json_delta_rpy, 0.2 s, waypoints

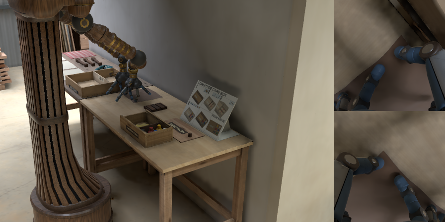R 595 89 871, 0 0 -100, 0 100 0, 33, tips 0 -27 179, 146 0 158, 0 26 179, -145 0 159. L 600 268 870, 0 0 -100, -1 100 0, 31, tips 0 26 179, 146 0 157, 0 -25 178, -146 0 157. Base. Camera -839 -2602 2045, 50 77 -39, 84 -54 1

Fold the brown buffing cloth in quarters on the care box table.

{"right": {"position": {"x": -1.0, "y": -0.2, "z": -0.7}, "thumb": {"thumb_x": 0.0, "thumb_y": 0.6, "thumb_z": 0.0}, "index": {"index_x": 0.1, "index_y": 0.0, "index_z": -0.1}, "middle": {"middle_x": 0.0, "middle_y": -0.6, "middle_z": 0.0}, "ring": {"ring_x": -0.9, "ring_y": 0.0, "ring_z": -0.7}}, "left": {"position": {"x": -0.1, "y": -0.8, "z": -4.0}, "thumb": {"thumb_x": 0.0, "thumb_y": 0.4, "thumb_z": -0.5}, "index": {"index_x": -0.1, "index_y": 0.0, "index_z": 0.1}, "middle": {"middle_x": 0.0, "middle_y": -0.4, "middle_z": 0.2}, "ring": {"ring_x": -0.2, "ring_y": 0.0, "ring_z": 0.3}}, "base": {"forward": 0.1, "left": 0.0, "turn_left": 0.0}}
